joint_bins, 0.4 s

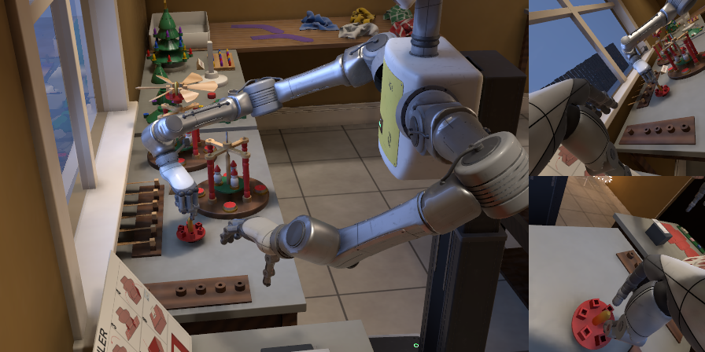R joints 59 30 -52 69 100 -87 -84, 651 -103 94, 0 0 -100, -58 82 0, 13, tips 15 29 134, 16 71 135, 7 47 80, -11 43 71. L joints -4 106 -34 129 32 15 39, 473 352 252, 27 -32 -91, -58 70 -42, 104, tips 9 10 133, 25 -112 135, 6 -113 135, -11 -113 131. Torso joints 775. Base. Camera 468 1440 1015, -2 -89 -47, -100 3 -2

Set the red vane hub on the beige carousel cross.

125 123 122 119 126 135 119 33 128 128 128 128 128 128 128 128 128 128 128 128 128 128 128 128 128 128 128 255 128 128 128 128 128 128 128 128 128 128 128 128 128 128 128 128
